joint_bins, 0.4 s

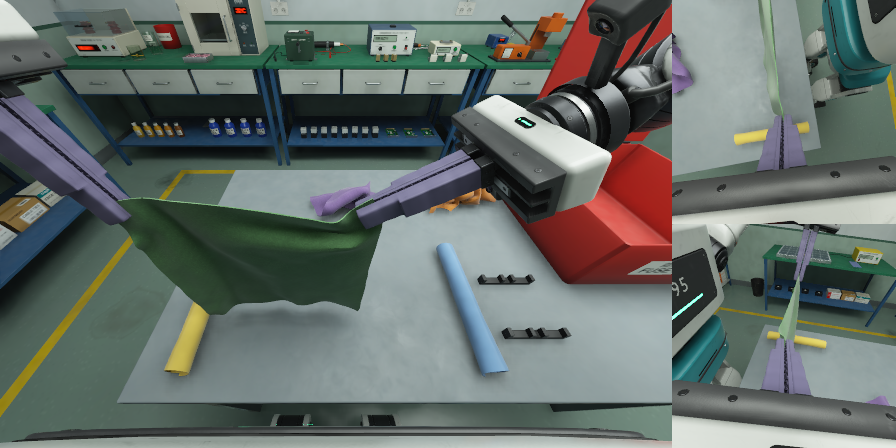R joints 114 66 -99 126 -29 48 -50, 323 -38 1124, -10 88 -46, 99 9 -5, 2. L joints 150 63 -119 111 -41 96 -42, 323 238 1130, -10 -30 -95, -99 3 10, 2. Torso joints 332. Base. Head 0 48. Camera 149 0 1299, 67 0 -74, 0 -100 0

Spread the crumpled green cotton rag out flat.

117 140 127 145 128 122 119 0 129 136 129 149 126 128 140 0 128 128 128 128 128 128
